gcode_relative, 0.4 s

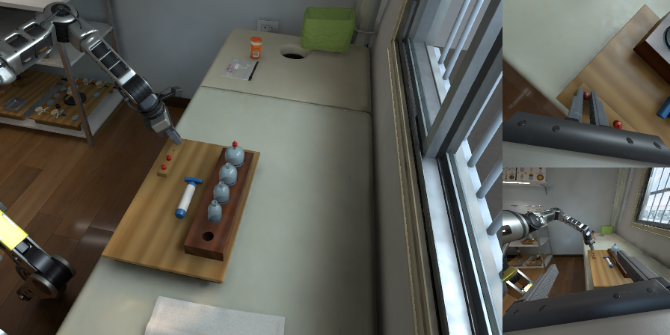R 423 -90 981, -17 98 -7, 95 18 25, 110. L 377 537 738, 31 30 -90, 69 -72 0, 13. Base. Camera 942 -212 1510, -28 66 -69, 90 43 5

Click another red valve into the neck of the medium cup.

T2 G91 G1 X17.3 Y-7.5 Z35.6 A0.0 B-0.1 C-1.5 S0.2
